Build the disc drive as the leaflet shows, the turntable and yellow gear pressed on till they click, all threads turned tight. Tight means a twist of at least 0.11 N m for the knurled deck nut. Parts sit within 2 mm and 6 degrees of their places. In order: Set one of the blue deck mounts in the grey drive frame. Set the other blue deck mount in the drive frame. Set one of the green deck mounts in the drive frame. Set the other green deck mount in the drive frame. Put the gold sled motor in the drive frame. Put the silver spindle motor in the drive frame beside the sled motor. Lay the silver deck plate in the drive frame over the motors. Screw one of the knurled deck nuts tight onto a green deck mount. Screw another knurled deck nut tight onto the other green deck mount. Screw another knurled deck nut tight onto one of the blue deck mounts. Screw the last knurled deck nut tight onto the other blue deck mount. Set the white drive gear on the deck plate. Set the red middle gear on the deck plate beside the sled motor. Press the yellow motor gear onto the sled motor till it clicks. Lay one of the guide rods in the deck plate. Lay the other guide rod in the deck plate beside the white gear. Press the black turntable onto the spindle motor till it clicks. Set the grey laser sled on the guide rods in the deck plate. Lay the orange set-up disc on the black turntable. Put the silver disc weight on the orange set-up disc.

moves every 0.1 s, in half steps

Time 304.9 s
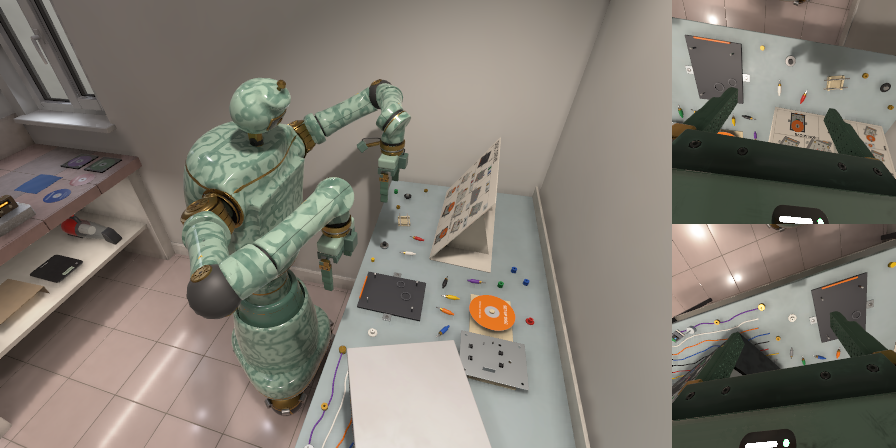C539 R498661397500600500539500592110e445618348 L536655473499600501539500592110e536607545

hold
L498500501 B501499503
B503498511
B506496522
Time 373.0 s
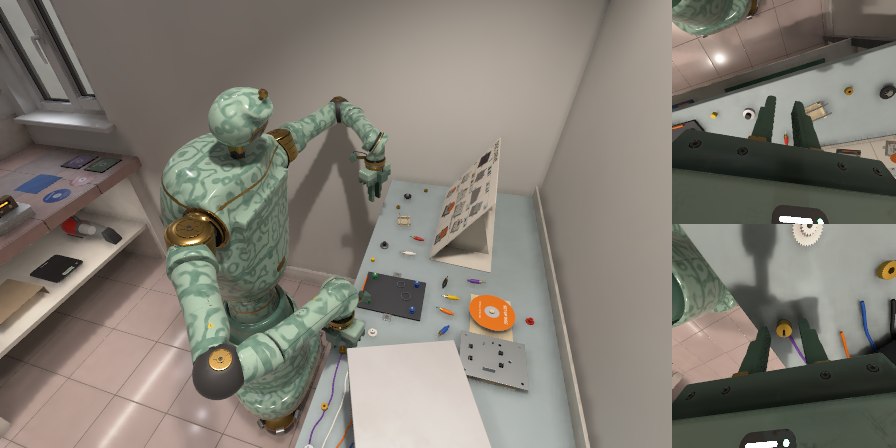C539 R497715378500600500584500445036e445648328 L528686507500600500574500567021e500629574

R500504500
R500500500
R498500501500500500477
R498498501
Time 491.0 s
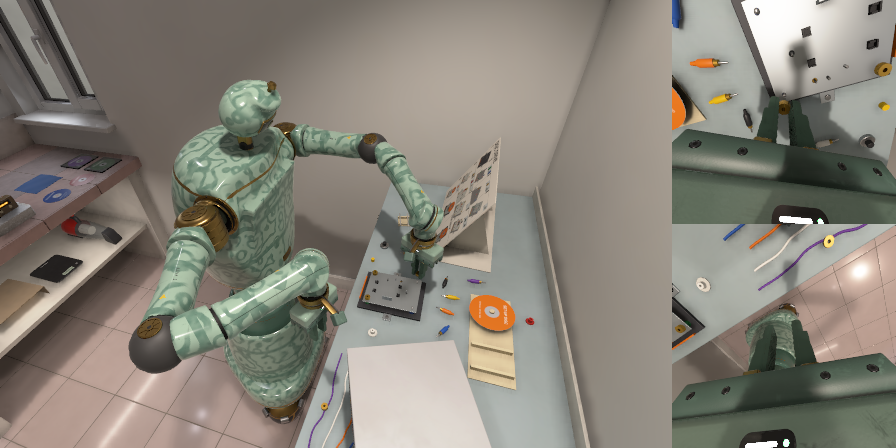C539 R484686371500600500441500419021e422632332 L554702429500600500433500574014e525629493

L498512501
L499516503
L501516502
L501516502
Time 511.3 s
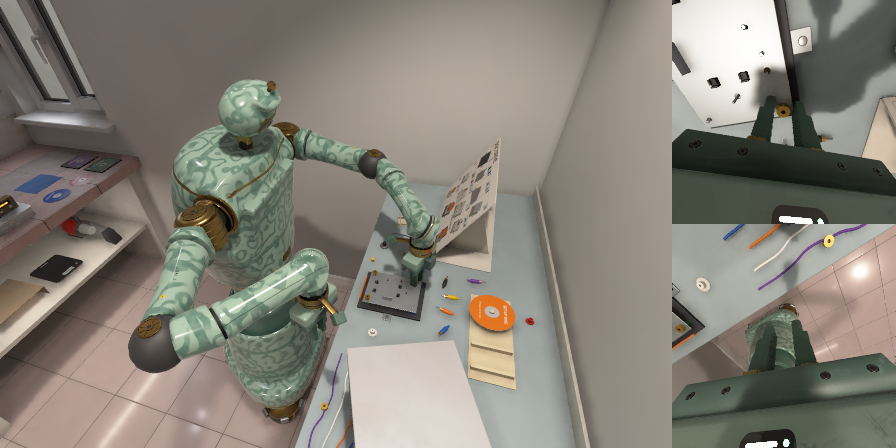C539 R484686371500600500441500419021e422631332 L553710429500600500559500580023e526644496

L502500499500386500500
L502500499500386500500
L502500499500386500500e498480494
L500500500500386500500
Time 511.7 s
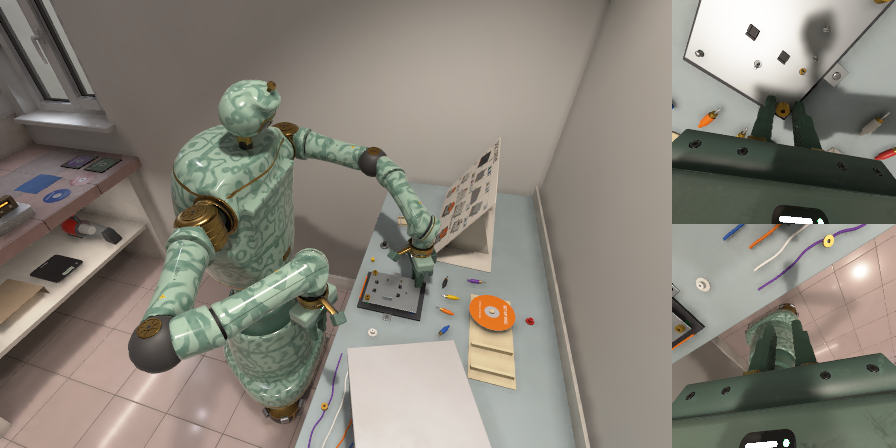C539 R484686371500600500441500419021e422632332 L553710429500600500480500598023e526641495

L501500502500388500500
L500500500498388501500
L501500502500402500486
L501500502500478500500
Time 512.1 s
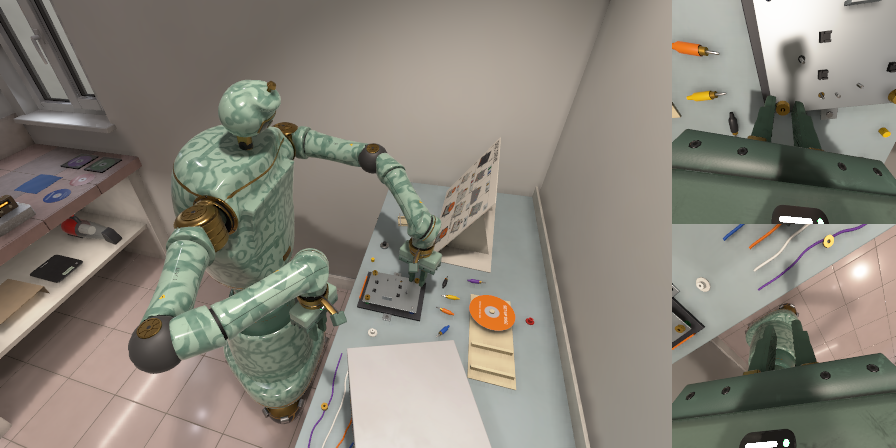C539 R484686371500600500441500419021e422632332 L554710429500600500416500555014e526638494

L496500501500562500500
L496500501500606500500e502512506
L496500501500616500500
L496500501500618500492
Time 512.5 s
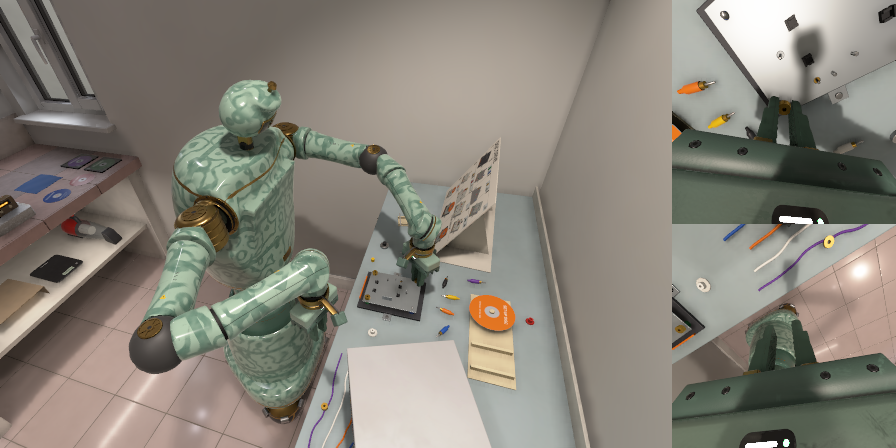C539 R484686371500600500441500419021e422632332 L554710429500600500461500592014e526640495

L496500501500616500500
L494500502502616499500
L495500504502612499500
L495500504500586500500
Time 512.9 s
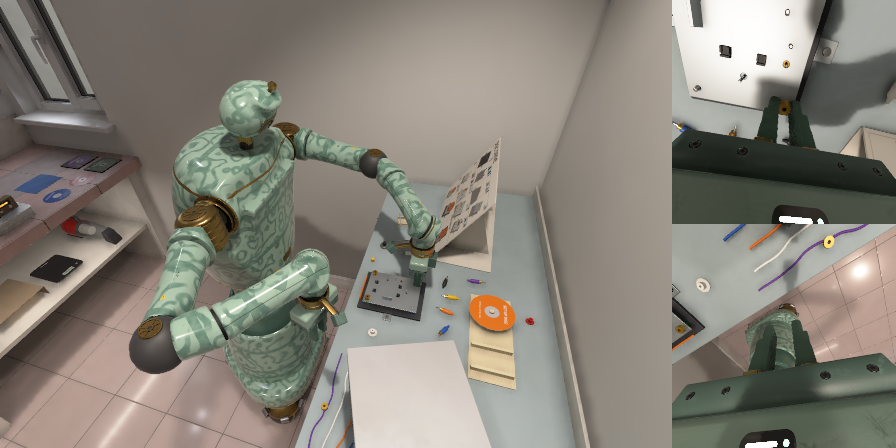C539 R484686371500600500441500419021e422632332 L554710429500600499541500591014e526644496

L495500504500558500500
L495502504500544500500
L495502504500542500500e501500502
L495502506500542500500
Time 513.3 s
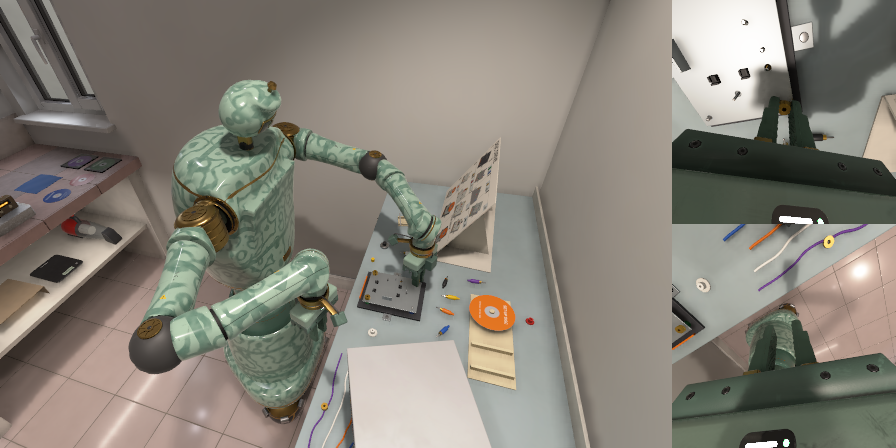C539 R484686371500600500441500419021e422631332 L554710429500600499570501571014e526645496

L495502506500540500500
L495502506502540499500
L495502506502542499500
L497502505500542500500
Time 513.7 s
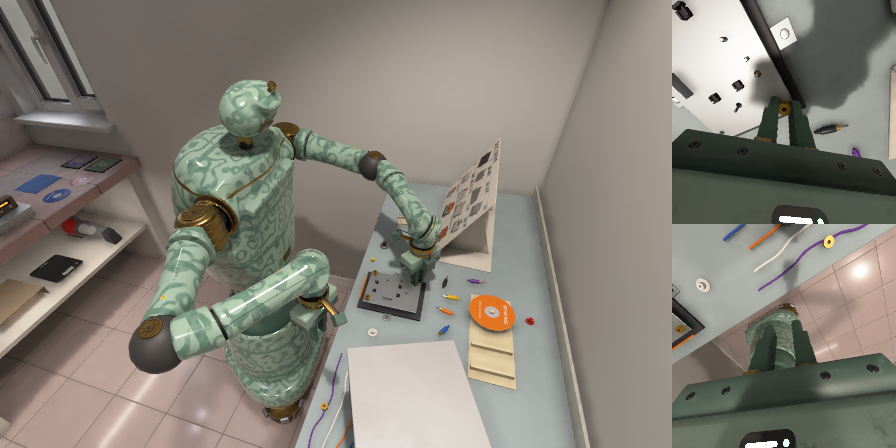C539 R484686371500600500441500419021e422631332 L554710429500600499587501549014e526646496

L497502505500540500500
L497502505500540500500
L497502505500546500500
L497502505500572500500
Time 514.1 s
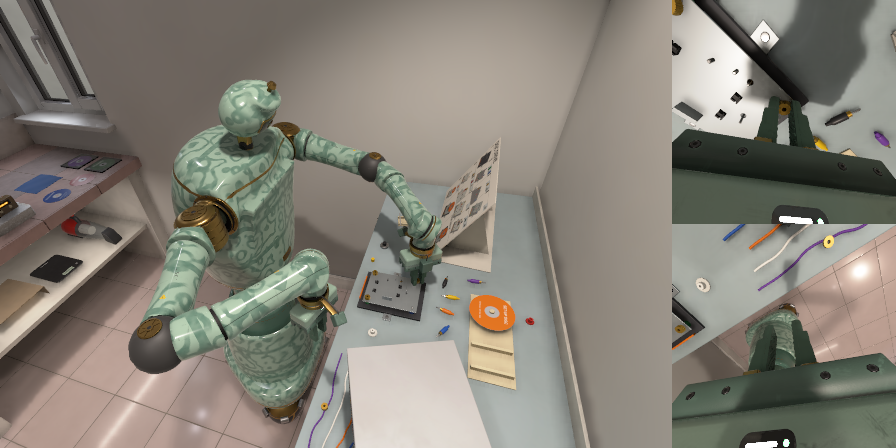C539 R484686371500600500441500419021e422631332 L554710429500600499596501526014e525647496

L497502505500594500500
L497502505500582500500
L497502505500558500500
L497502505499544498500
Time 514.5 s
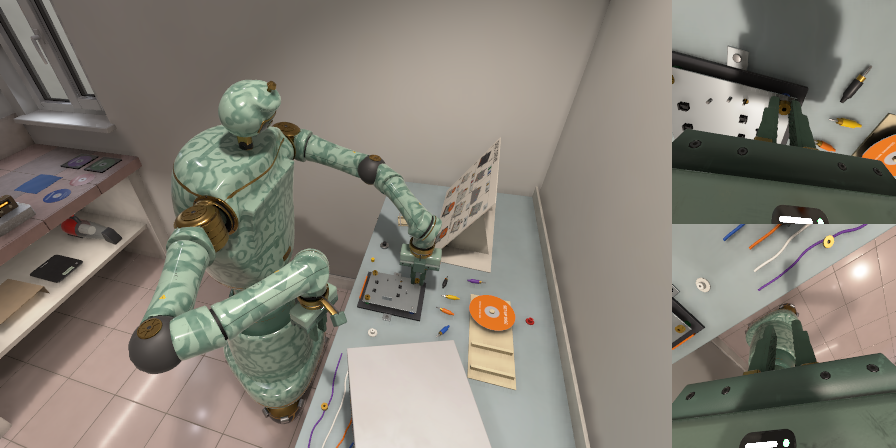C539 R484686371500600500441500419021e422631332 L553710429499600499595500469014e525649496

L497502505499542498500
L498502507500540500500
L497502505500546500500
L497502505500572500500
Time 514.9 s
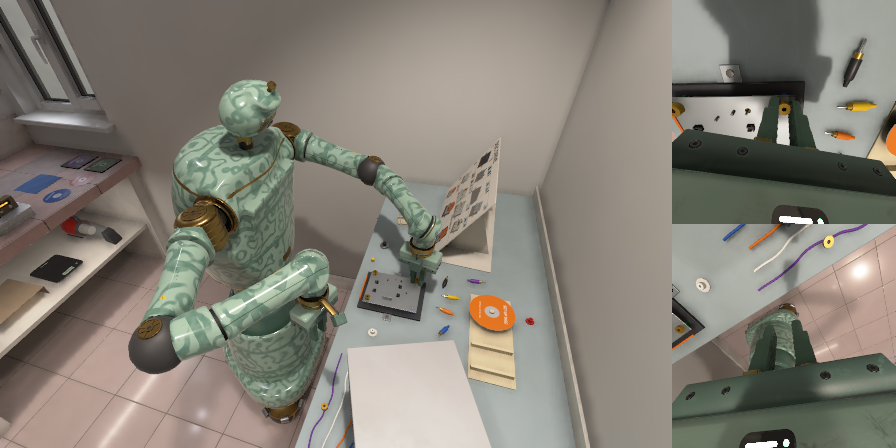C539 R484686371500600500441500419021e422631332 L553710429499600499582500442014e525650496

L497502505500600500500e499508503
L499502504499612498500
L499504504499616498500
L499504504500618500500
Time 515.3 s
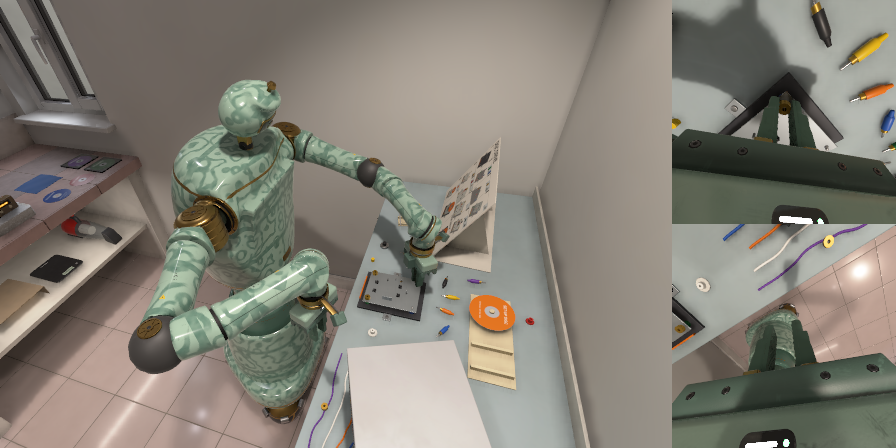C539 R484686371500600500441500419021e422631332 L553710429499600499520499402014e524652495

L499504504500616500500
L499504504500616500500
L499504504500612500500
L499504504500586500500
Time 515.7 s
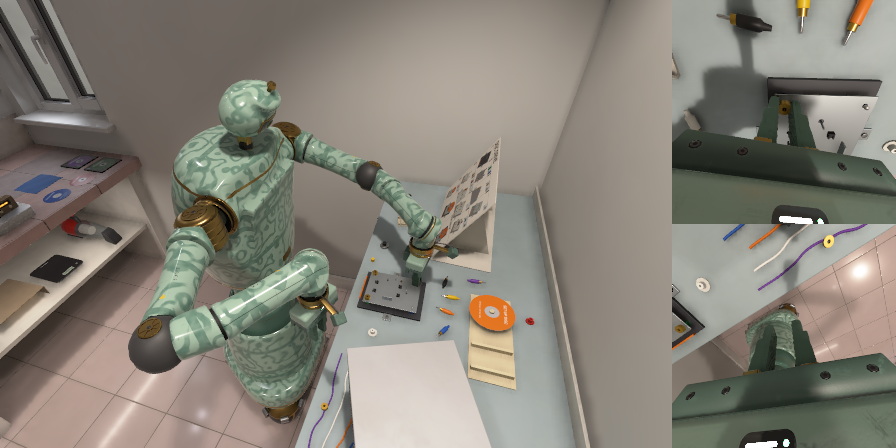C539 R484686371500600500441500419021e422631332 L553710429499600500442499419014e523654495

L499504504500558500500
L499504503501544502500
L499504503501540502500
L499504503501540502500e501498502
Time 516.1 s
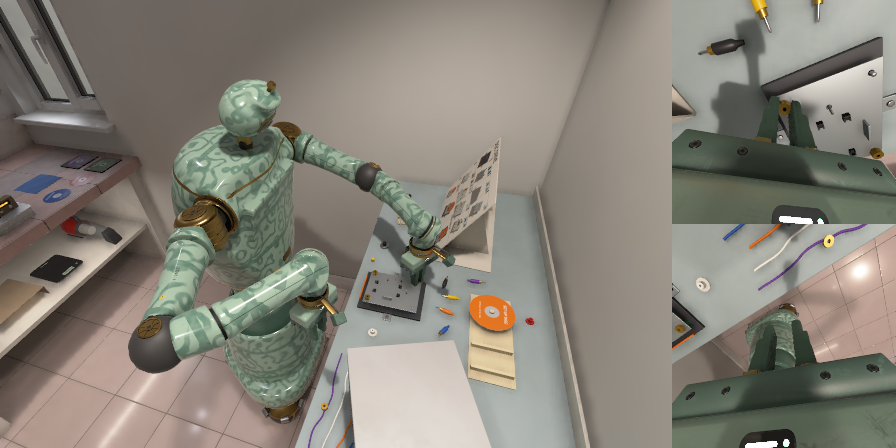C539 R484686371500600500441500419021e422631332 L553710429500600500417499444014e523655495

L499504503501540502500
L499504503501540502500
L497504503501542502500
L497504503501542502500
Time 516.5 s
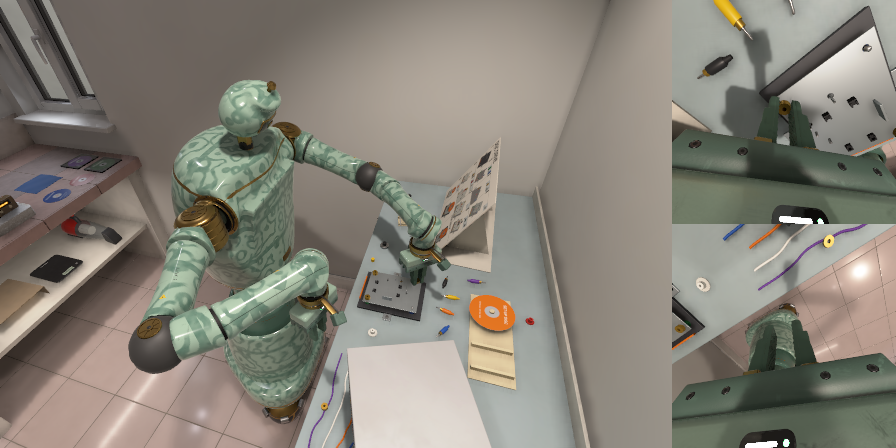C539 R484686371500600500441500419021e422632332 L553710429500600500405499469014e523655495

L497504503501540502500
L497504503501540502500
L497504503501538502500
L497504503501526502500
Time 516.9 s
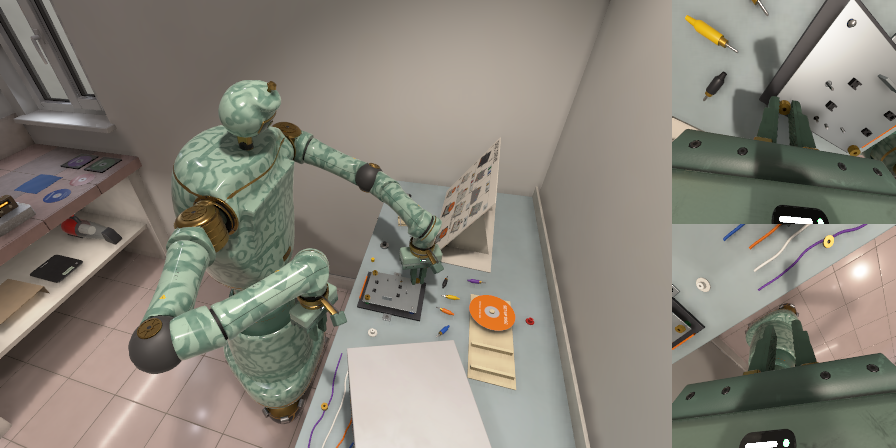C539 R484686371500600500441500419021e422632332 L554710429500600500400500495014e523656495

hold
hold
L500498500500500500500
hold
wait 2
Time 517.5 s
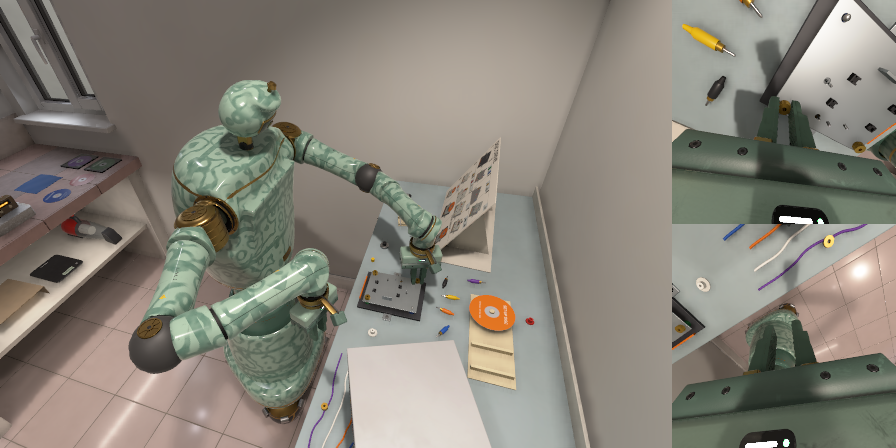C539 R484686371500600500441500419021e422632332 L554710429499600500400499499014e523656495

L499502503500456500510
L497504503501410502509
L499504504501388502500
L499504503500386500500
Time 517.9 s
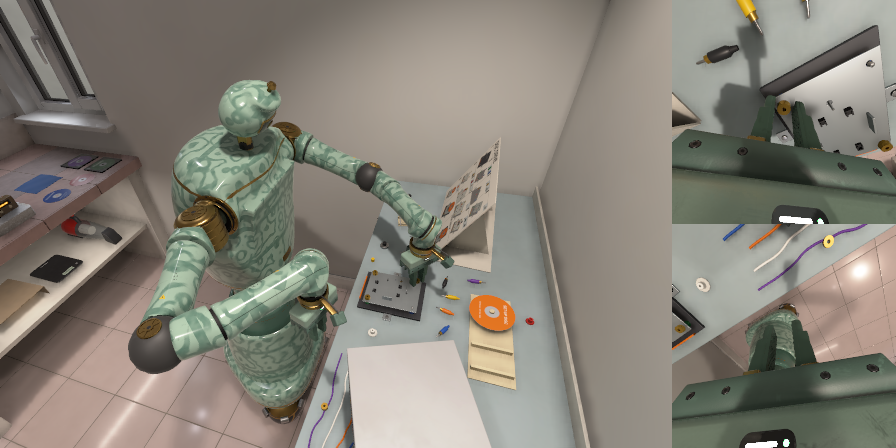C539 R484686371500600500441500419021e422632332 L553710429499600499419499441023e523655495

L499504503502386499500
L497504503501386502500e504488501
L497504503501386502500
L497504503501386502500
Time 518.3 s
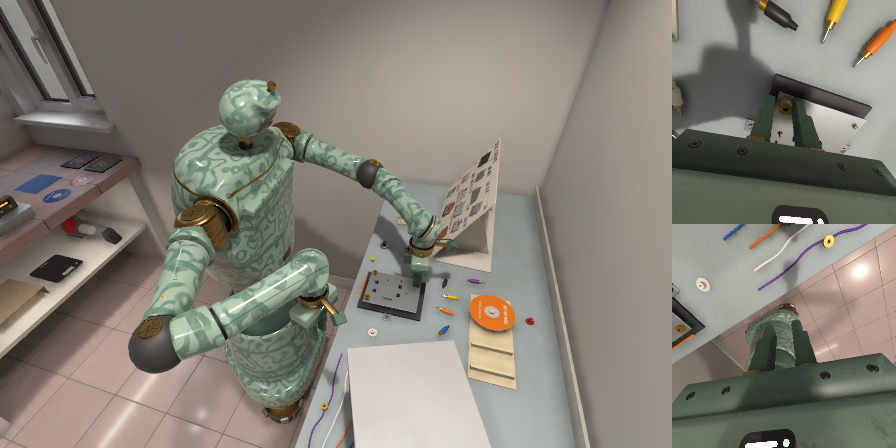C539 R484686371500600500441500419021e422631332 L553710429499600499479499402023e524653496

L499504503500384500500
L500504500500386500500
L497504499501386502500
L495504497499386503500e504486501
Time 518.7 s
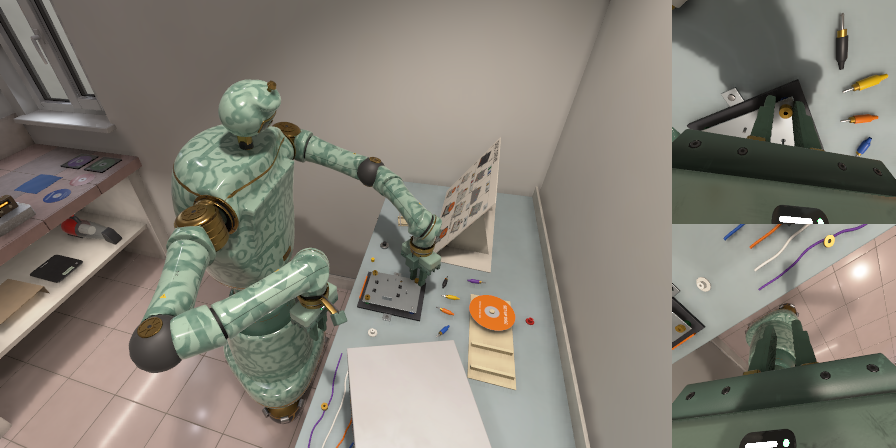C539 R484686371500600500441500419021e422631332 L554710430499600499567500426023e525651496

L494504495498386501500
L497504499498386501500
L496504495498386501500
L496504495498386501500
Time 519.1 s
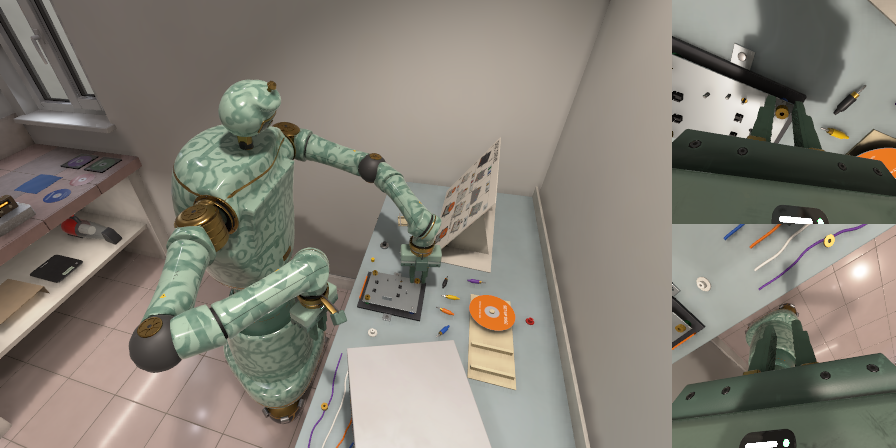C539 R484686371500600500441500419021e422632332 L554710430500600499600500499022e526648497

L494504494498386501500
L496504495498386501500
L496504495498386501500e501482496
L498504494498384501500
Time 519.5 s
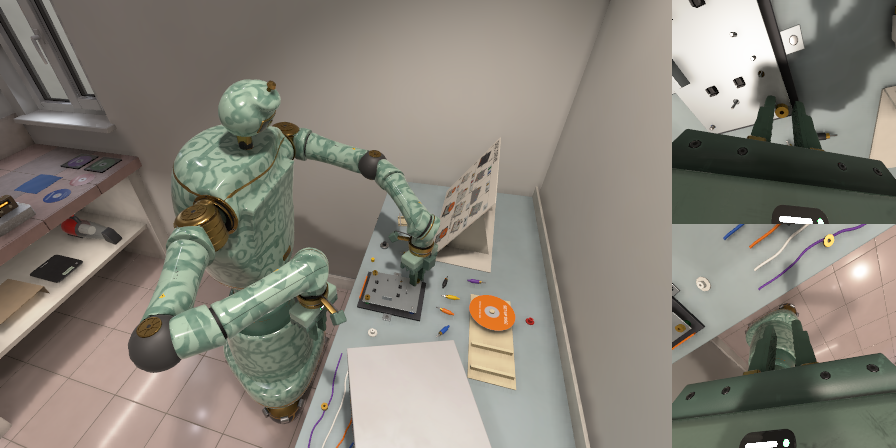C539 R484686371500600500441500419021e422631332 L553710430500600499568500573022e526646496

L501502496500384500500
L501502497500386500500
L502502499500386500500
L502502499500386500500
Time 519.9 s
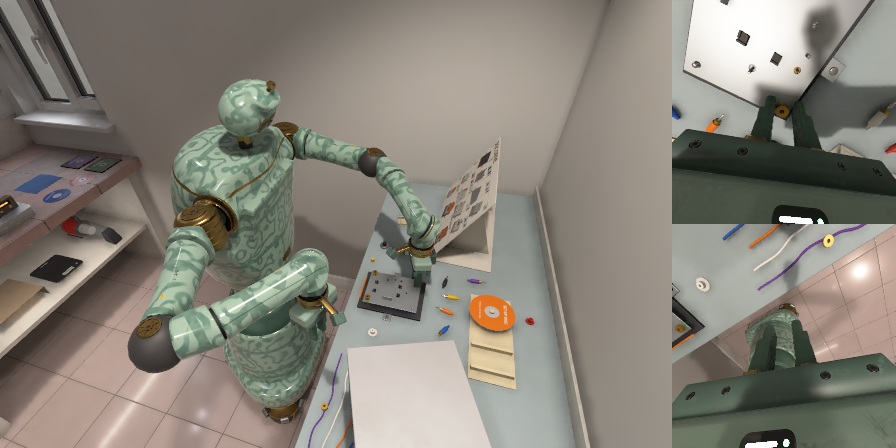C539 R484686371500600500441500419021e422631332 L553710429499600500491500600022e526642495

L502502499500386500500e501480496
L502502499499400498486
L503502501499478498500
L501502504500562500500
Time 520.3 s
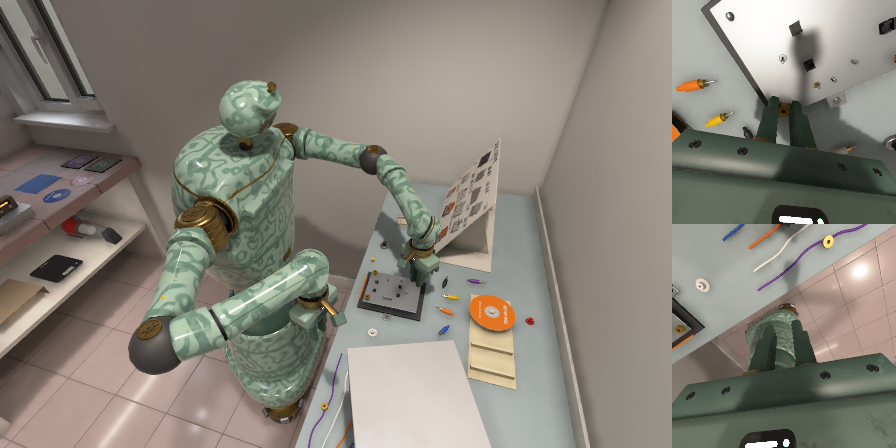C539 R484686371500600500441500419021e422632332 L553710429500600500454500589015e526640494

L502502506500606500500
L501504504500616500500
L501504504501616497500
L503504503499612498500
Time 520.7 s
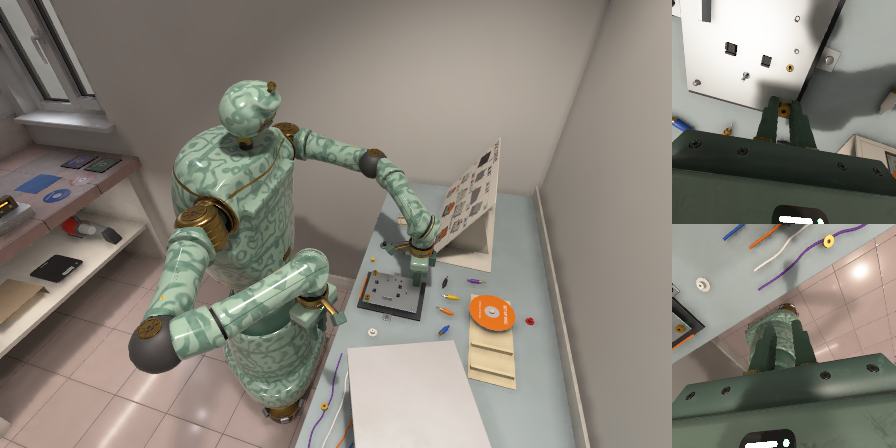C539 R484686371500600500441500419021e422632332 L553710429500600500532500595015e526644496

L503504503499586498500e499508504
L503504501499558498500
L503504501499544498500
L503504501499542498500
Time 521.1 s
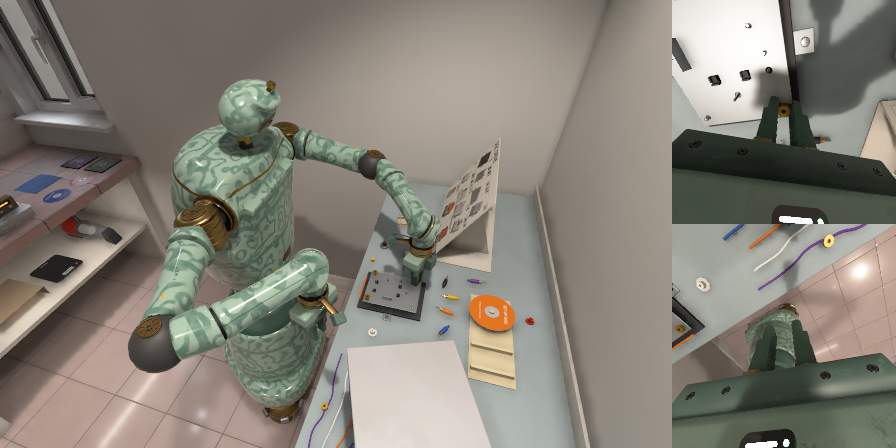C539 R484686371500600500441500419021e422631332 L553710429499600500567501574015e526645496

L500500500500486500500
hold
hold
hold
hold
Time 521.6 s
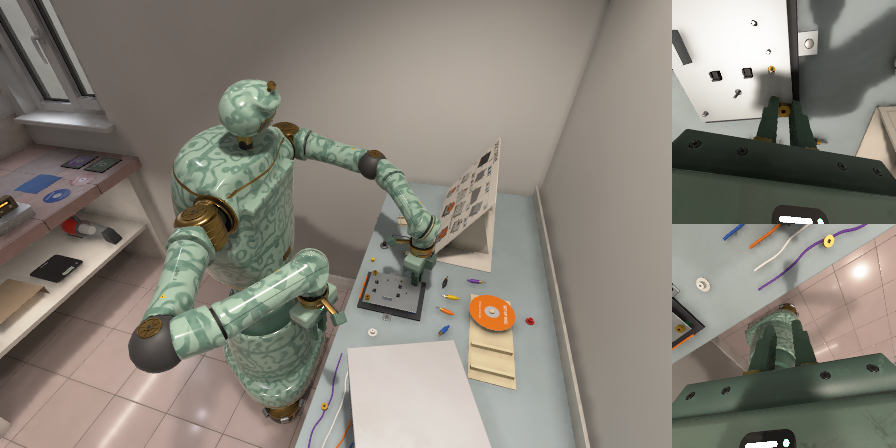C539 R484686371500600500441500419021e422631332 L553710429499600500560501580015e526645496

L500500500500500500510
L500500500500500500506
hold
hold
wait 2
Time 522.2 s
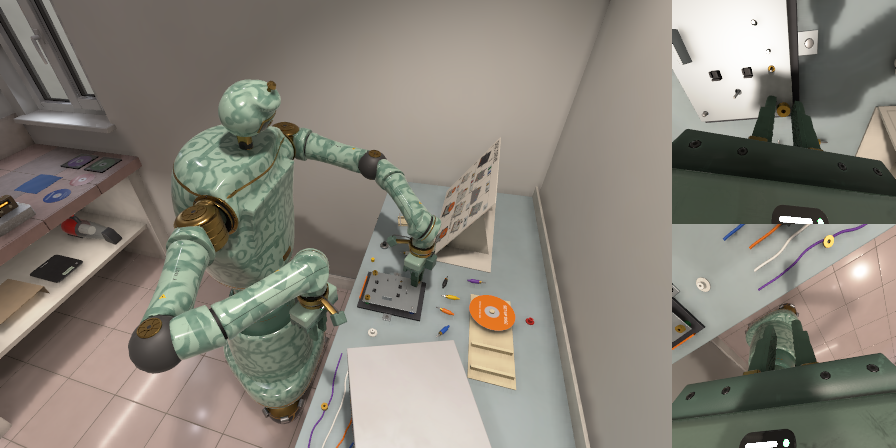C539 R484686371500600500441500419021e422631332 L553710429499600500560501580021e526645496

L500500500500500500488
hold
hold
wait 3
L500500500500544500500
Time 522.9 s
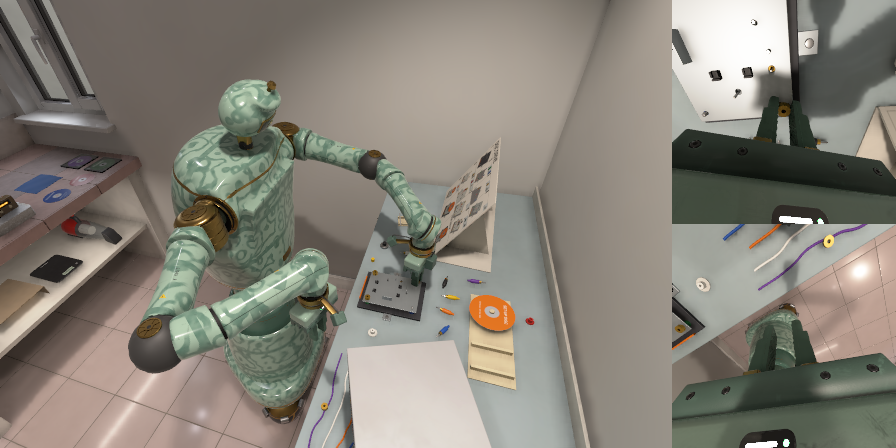C539 R484686371500600500441500419021e422631332 L553710429499600500560501580015e526645496

L500500500500588500500
L500500500500608500500
L498500501500610500500
L498500501500610500500
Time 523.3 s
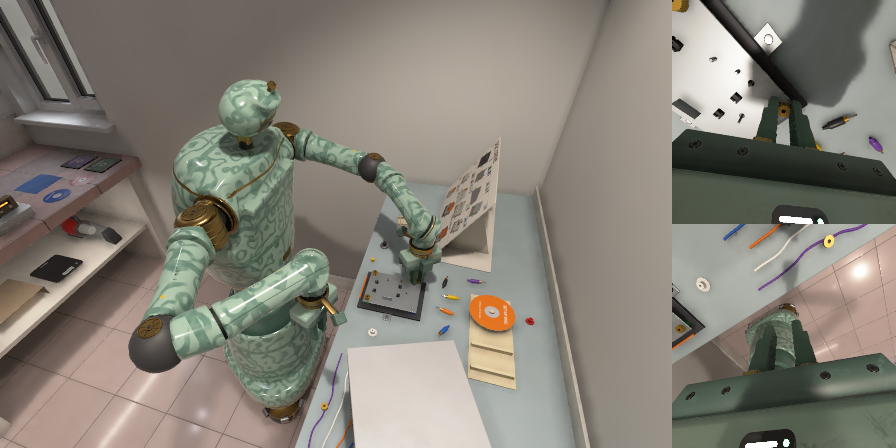C539 R484686371500600500441500419021e422631332 L553710429499600500598501522015e525648496

L497500499500608500500e498508501
L496502499500608500500
L496502499500604500500
L496502499500582500500
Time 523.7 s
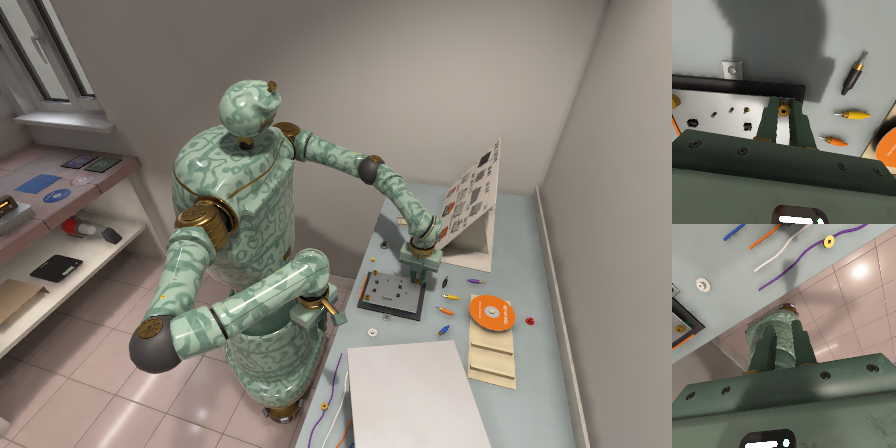C539 R484686371500600500441500419021e422632332 L554710429500600500585500448015e525650496

R498498501 L494502500501554502500
L494502500501540502500
L498498501500498500500
hold
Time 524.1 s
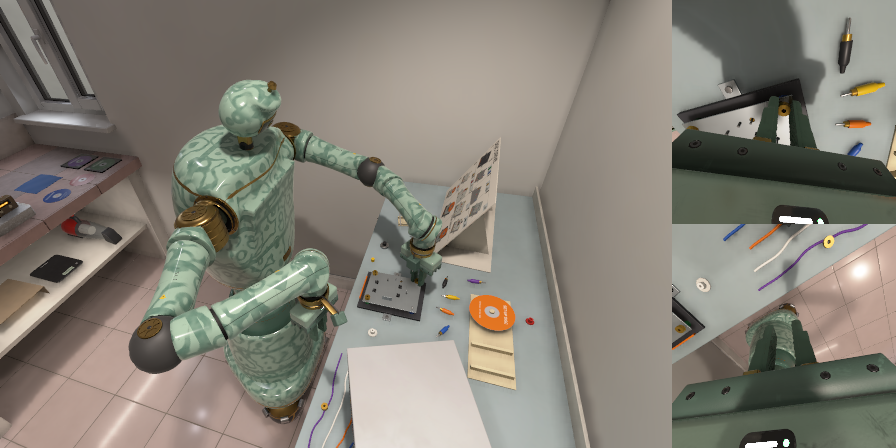C539 R484686371500600500441500419021e422631332 L554710429499600500570500429015e525651495

hold
hold
hold
L499498503500500500510
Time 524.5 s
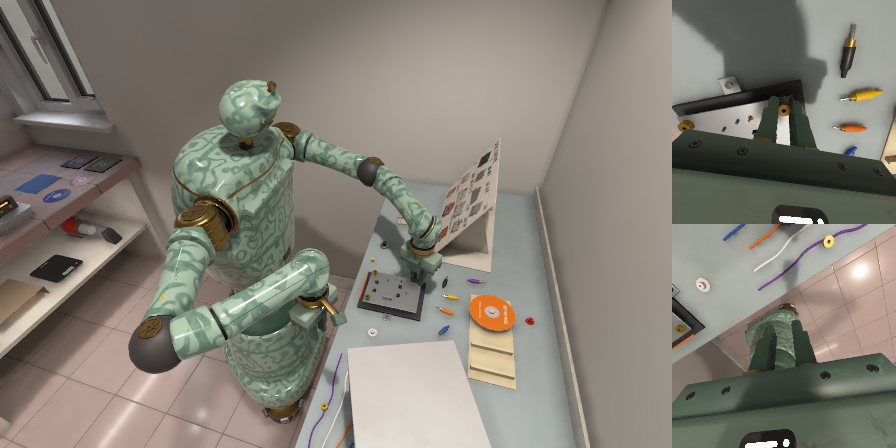C539 R484686371500600500441500419021e422631332 L554710429500600500573500432016e525651495

L499498503500500500506
hold
hold
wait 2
R499470492500500500511 L500484500
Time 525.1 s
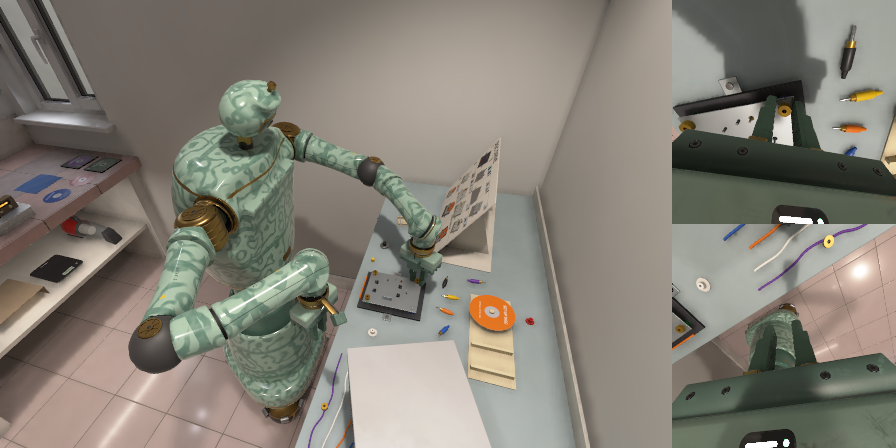C539 R484686371500600500441500419021e422631332 L554710429499600500573500432021e525651496

R500446481500504500500 L500468500
R500450475500526500500 L497454505
R500470473500550500500 L496446514
R500484468500564500500 L491438537
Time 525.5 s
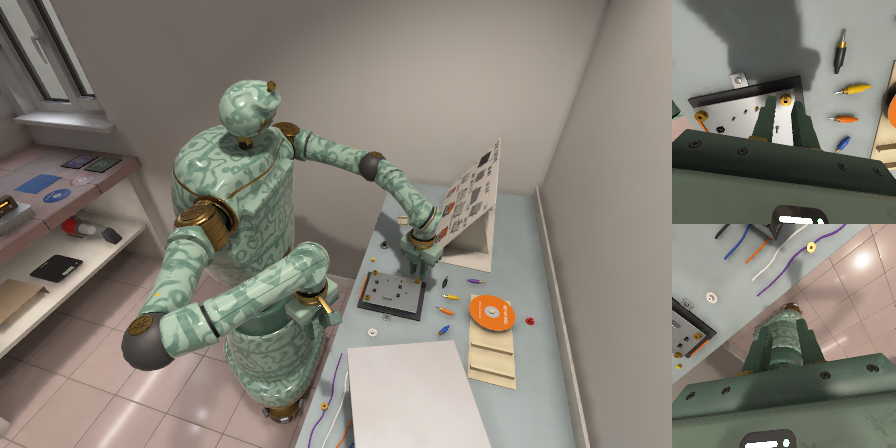C539 R484677366500600500427500431032e420629332 L554702430500600500573500432021e526646498

R502488468500568500500 L483436560
R500492468498568501500 L480446582500500500500
R500496468498568501500 L476464596
R502500468500568500500 L474480603
